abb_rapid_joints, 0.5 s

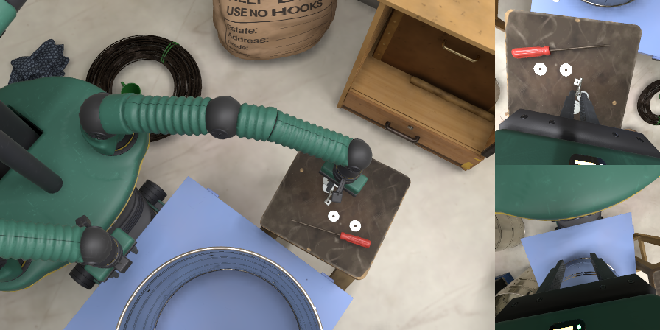R joints -73 -5 -38 130 -4 54 37, 301 -38 752, 0 0 -100, 0 100 0, 59. L joints 30 66 12 41 -8 75 -113, 606 449 633, 0 -6 -100, -100 -1 0, 13. Torso joints 355. Base. Camera 624 24 2012, -17 24 -96, 80 60 0
T_ROB_R: MoveAbsJ [-73.2,-5.0,-38.3,129.8,-3.8,54.0,37.3], vmax, fine, tool0;
T_ROB_R: g_MoveTo 59.0;
T_ROB_L: MoveAbsJ [30.2,66.1,11.9,40.7,-8.1,74.9,-112.5], vmax, fine, tool0;
T_ROB_L: g_MoveTo 13.2;
Set_torso [355.4];
Set_base [0.0,0.0,0.0];

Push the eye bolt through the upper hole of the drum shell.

T_ROB_L: MoveAbsJ [30.0,40.5,11.6,76.7,-8.5,63.6,-105.6], vmax, fine, tool0;
T_ROB_L: g_MoveTo 0.5;
